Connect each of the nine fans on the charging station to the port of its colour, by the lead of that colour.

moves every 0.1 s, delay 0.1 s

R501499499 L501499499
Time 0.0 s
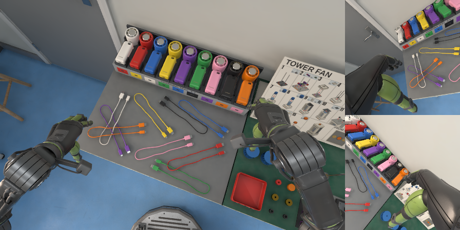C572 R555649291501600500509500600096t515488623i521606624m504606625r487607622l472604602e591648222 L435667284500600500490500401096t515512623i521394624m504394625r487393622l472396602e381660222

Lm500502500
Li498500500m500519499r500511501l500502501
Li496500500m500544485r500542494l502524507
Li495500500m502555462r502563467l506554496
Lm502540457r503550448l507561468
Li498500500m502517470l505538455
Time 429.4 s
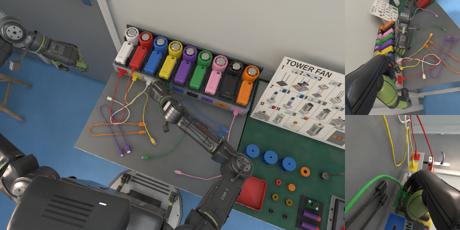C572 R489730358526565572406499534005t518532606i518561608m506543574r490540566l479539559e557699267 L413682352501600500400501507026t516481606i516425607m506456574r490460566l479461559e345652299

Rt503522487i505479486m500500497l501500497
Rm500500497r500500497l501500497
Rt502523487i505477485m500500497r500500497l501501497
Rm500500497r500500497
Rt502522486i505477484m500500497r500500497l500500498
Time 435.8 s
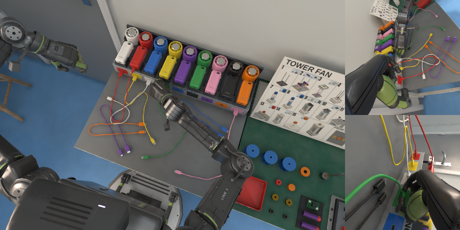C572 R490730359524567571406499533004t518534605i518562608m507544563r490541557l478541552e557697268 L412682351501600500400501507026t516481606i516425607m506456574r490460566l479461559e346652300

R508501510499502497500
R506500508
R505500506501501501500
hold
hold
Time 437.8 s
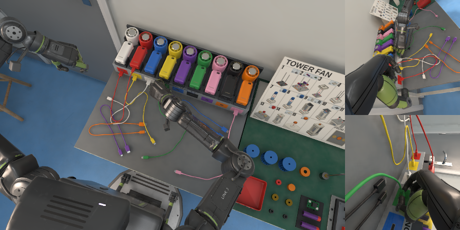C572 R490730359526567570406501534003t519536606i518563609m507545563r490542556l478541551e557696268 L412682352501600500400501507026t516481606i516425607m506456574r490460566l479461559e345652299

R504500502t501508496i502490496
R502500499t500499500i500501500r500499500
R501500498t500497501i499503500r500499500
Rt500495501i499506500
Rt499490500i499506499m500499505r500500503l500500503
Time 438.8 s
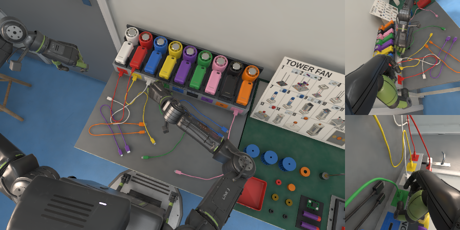C572 R489727355526566570406501535021t516522606i517572608m507544572r491540563l479539557e558696267 L413682352501600500400501507026t516481606i516425607m506456574r490460566l479461559e345652300

R498487484499500500500t499495501i499505500r500500502l500500502
R501488484498500499500t499495501i499505501
R506490484497499498500t499494504i499505504
R510491484495499498500i499504504
R514493486494499498500t500494507i500505507
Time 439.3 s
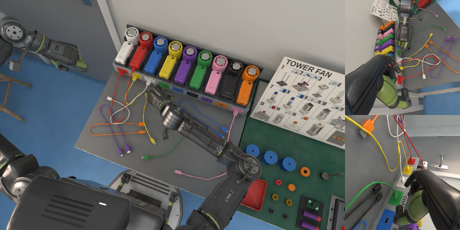C572 R490721346527569567406505534034t515513610i515581611m507543574r491540565l479539559e563692265 L413682352501600500400501507026t516481606i516425607m506456574r490460566l479461559e345652299

R516495488494499498500t500496506i500504507
R517497489494499498500t500495508i500505507
R517497489494499498500t500498505i500503505
R517497489493499498500t500495507i500504506
R516499490494499498500t501497505i500503505
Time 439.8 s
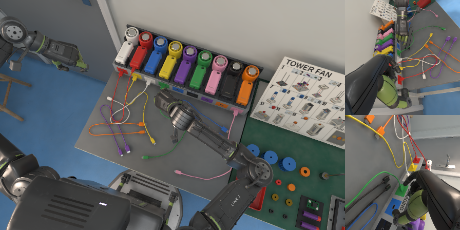C572 R499720340529575559406512531045t515506620i515589622m507543574r491540565l479539559e569686261 L413682352501600500400501507026t516481606i516425607m506456574r490460566l479461559e345652299

R515504492496500499500t502497504
R512511493497500499500t502498502i500501501
R509516495
R507517497t498499500
R505516498
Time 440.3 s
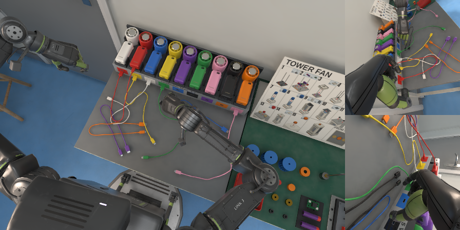C572 R505726337530578555406516530050t517502625i515591625m507543574r491540565l479539559e572687257 L413682352501600500400501507026t516481606i516425607m506456574r490460566l479461559e345652299

R503515499
R501512501500500500500
R499509503
R498505508
R498501512
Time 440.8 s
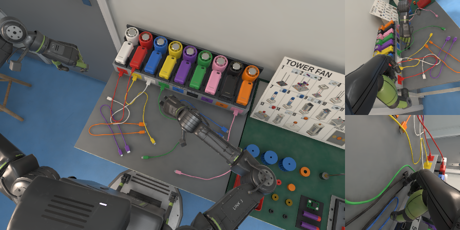C572 R505733339530578555406516530050t515502624i515591625m507543574r491540565l479539559e570690257 L413682352501600500400501507026t516481606i516425607m506456574r490460566l479461559e345652299

R499499514
R501498514
R502498511e496496507
R503498506e499495504
R502494498
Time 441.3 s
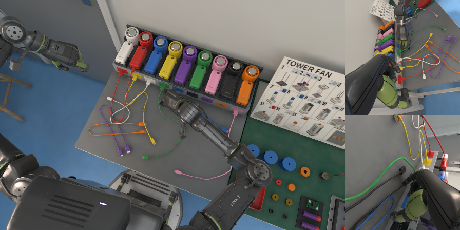C572 R506732346530578555406516529050t515502624i515591625m507543574r491540565l479539559e568689261 L413683352501600500400501507026t516481606i516425607m506456574r490460566l479461559e345652299

R503488491
R504480486
R506476484
R506476485
R505479487
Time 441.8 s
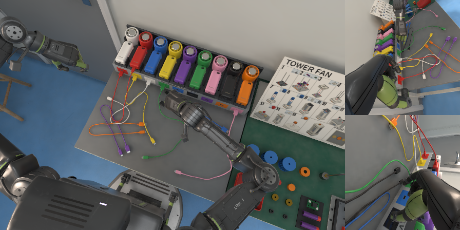C572 R508722339530578555406515529050t515502624i515591625m507543574r491540565l479539559e572684257 L413682352501600500400501507026t516481606i516425607m506456574r490460566l479461559e345652299

R503487492
hold
hold
hold
hold
R507491495498501501500t500501499i500496497 Lt501495500i501505500
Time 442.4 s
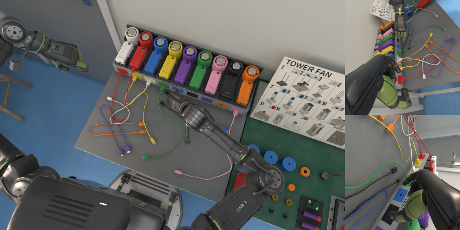C572 R508719338530578555406516530050t515502624i515591625m507543574r491540565l479540559e573682256 L413682352501600500400501507026t516481606i516425607m506456574r490460566l479461559e345652300

R515480489497502502500t500505495i500494493
R523470484495504504500t500506492i500495492 Li500505500
R529463480493505505500t500507490i501492486 Li500503500
R535458476491506506500t501510487i501492490
R539457473490507507500t501510498i501492499m500500499r500500499l500500499 Lt499502500
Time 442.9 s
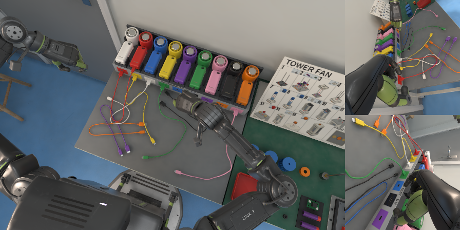C572 R522703329528585544407512535033t516513613i516579610m507543574r491540565l479540559e581673247 L413682352501600500400501507017t517476606i517431607m506456574r490460566l479461559e345652299

R542458471489507508500t500503495i500497498m499500500r500500501l500499500 Lt500497499i501505499m500500499r500500499l500500499
R544462470489507508500t500501496 L502499498t500494498i501507498m500500498r500500498l500500498
R547468469489508509500i500501496e510485469 L511501496503497500500t500496499i500503499l500500499
R550473467488508509500t500501498i500500499e509488468 L521504494506494500500t500501500i499497500m500500501r500500501
R551479466488509510500t500501499e507494467 L533508490509490501500t500505501i499493501l500500501
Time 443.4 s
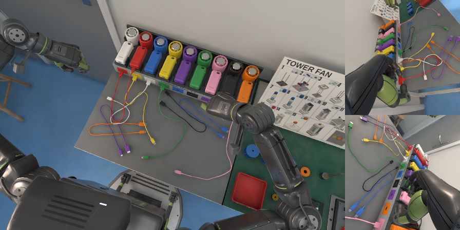C572 R546685311518596522411506546027t516518607i516576608m506543574r491540566l478539559e587665229 L417684351500600504400500503012t517473605i518435606m506456572r490460564l478461558e345652299

R552487466488509511500e505497469 L543512488512486502500t500502501i499496501
R550495467489508510500 L552515487514484502500m500500501
R543500471491507509500 L556517487515483502500t500500501l501500501
R532502478493506507500 L556520488516482504500t501500500
R522502485495504504500 L555522490516482505500t501500500e548484537
